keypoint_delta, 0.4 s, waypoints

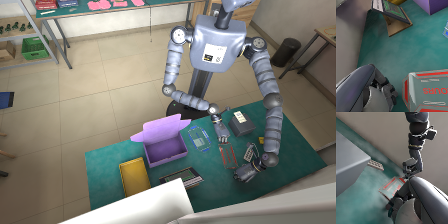R 416 993 436, 18 93 -31, 38 -36 -85, 0, tips 21 44 80, 18 46 124, 6 44 74, -10 41 66, -22 39 60. L 451 989 238, 2 99 13, 83 -9 54, 0, tips 22 -44 80, 17 -48 124, 6 -44 74, -10 -40 66, -22 -39 60. Base. Camera 1784, 5 84 54, 100 -6 0

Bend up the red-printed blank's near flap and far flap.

R501513497496501503496501503t500500500i498511503m500500500r500500500l500500499 L500503513501501501501501501t500500500i500498501m500500500r500500500l500500499
